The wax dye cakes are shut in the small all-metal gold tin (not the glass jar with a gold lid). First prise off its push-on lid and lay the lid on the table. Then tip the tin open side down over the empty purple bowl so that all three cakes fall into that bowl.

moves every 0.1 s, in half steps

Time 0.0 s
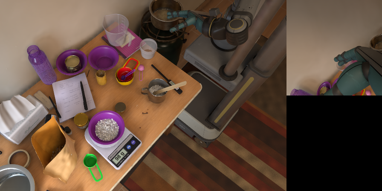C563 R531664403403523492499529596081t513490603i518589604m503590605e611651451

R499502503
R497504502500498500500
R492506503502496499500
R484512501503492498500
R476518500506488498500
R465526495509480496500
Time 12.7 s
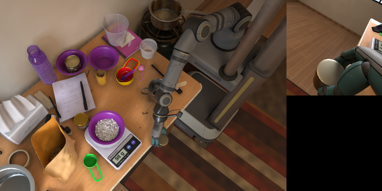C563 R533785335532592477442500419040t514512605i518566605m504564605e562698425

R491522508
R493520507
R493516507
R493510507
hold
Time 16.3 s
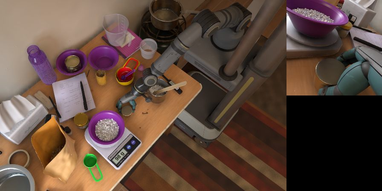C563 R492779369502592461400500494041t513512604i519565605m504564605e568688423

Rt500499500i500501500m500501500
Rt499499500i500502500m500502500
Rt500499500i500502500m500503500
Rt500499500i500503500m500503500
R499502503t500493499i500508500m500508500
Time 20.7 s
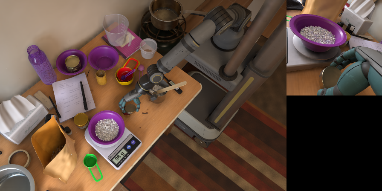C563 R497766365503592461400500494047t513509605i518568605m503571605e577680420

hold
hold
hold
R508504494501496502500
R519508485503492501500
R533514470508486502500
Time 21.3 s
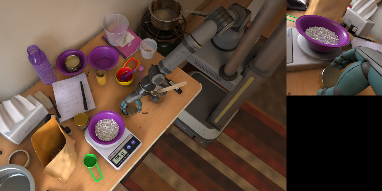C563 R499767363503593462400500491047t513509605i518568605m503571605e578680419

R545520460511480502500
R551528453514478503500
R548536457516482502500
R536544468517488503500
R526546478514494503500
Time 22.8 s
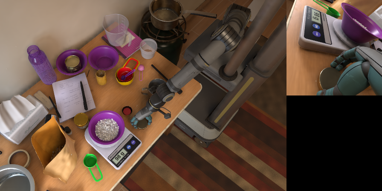C563 R511781353505597478403500477052t513507605i518570605m503573605e586690407

Rt500494500i500508500m500508500
Rm500508500
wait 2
Rm500499500
Rm500498500
hold
Rm500498500
hold
Rt500499500m500500499
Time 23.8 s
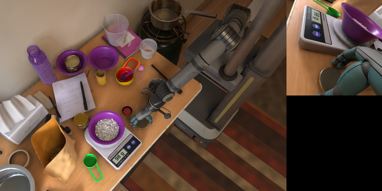C563 R511781353505597478403500477066t513501605i518578605m503580605e586690407

R499496503m500501500
R499490503496502501500t500497500i499503500m500503500
R499480506490504500500m500501500
R497472509483506497500t500497500i500503500m500501500
R490464514478512496500t500497500i500503500m500502500
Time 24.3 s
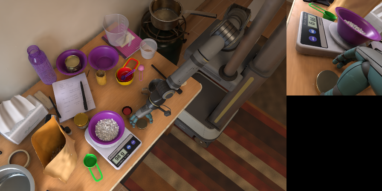C563 R510777354506596471402500479072t513497605i518581605m503581605e584687410

R488462518473516496500t500497500i500503500
R487460523471522496500m500503500
R488462525469526497500t500498500i500502500m500503500
R488466525470530499500m500502500e479466551
R488472525474532501500t500499500i500501500
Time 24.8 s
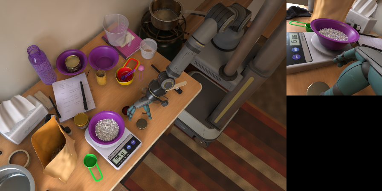C563 R507768357500586450400499499079t512494604i518585605m503585605e578678421

R490482524478536503500
R491492523482538502500
R493502522486540505500
R493506522489542505500
R496508522492544506500
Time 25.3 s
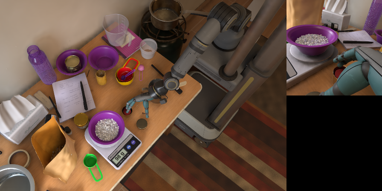C563 R505766361482580442404498526080t512493604i518585605m503585605e580676421

R496508522492544506500
R495508521492544506500
R495508521493542507500
R496508519493542504500
R495508521493542504500
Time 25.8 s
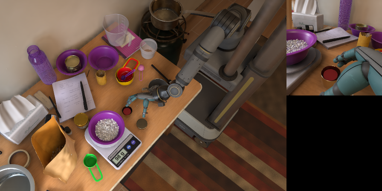C563 R503767366460575447418496557080t512493604i518585605m503585605e583680415

R494508519492544506500
R494508519492544506500
R492508517492544506500
R494506519492542506500
R494508516492538506500
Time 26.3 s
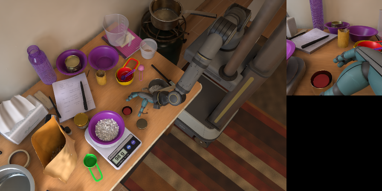C563 R500768370439569461445499584080t512493604i518585605m503585605e582685412

R496506515493534504500
R495504511495526503500
R497504509497516502500
R499502506498508501500
hold
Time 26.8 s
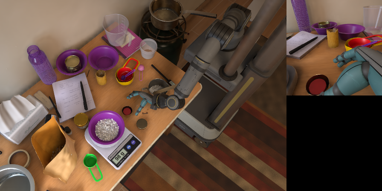C563 R499769372432567469459500591080t512493604i518585605m503585605e580690411

hold
hold
R494506499t500502500i500499500m500499500
R489512495t500507502i500495501m500497500
R482524491t500504500i500496500m500495500
R477532487t500503500i500498500m500499500
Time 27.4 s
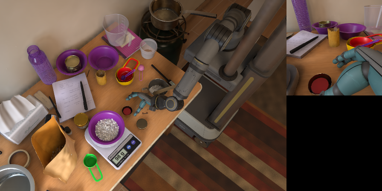C563 R498771371432567470459500591072t513498605i518582606m503583605e579693410

R477538487t500507501i500496501m500498501
R482538491t500501499i500498499m500495500
R487530495t500501499i500497499m500495500
R493522497t500499499i500499499m500496500
R497512499t500502500i500497500m500497500
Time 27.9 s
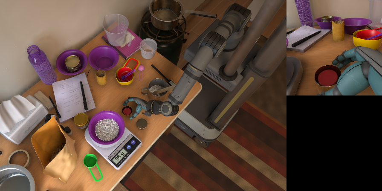C563 R494777369432567470459500591064t513501605i518578605m503578605e577702409

Rt500504501i500496501
Rt500502500i500498500
Rt500502500i500499500
Rt500506500i500496500m500498500
Rt500501500i500497500m500495500
Rt500502500i500496500
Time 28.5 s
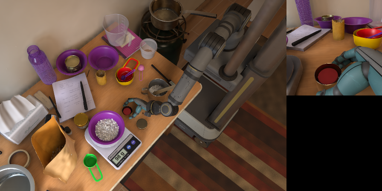C563 R494778369432567469459500591054t513507605i517572606m503574605e577702408

Rt500502500i500497500m500495500
Ri500496500m500495500
Ri500496500m500495500
Rt500502500i500496500m500495500
Rt500502500i500495500m500494500
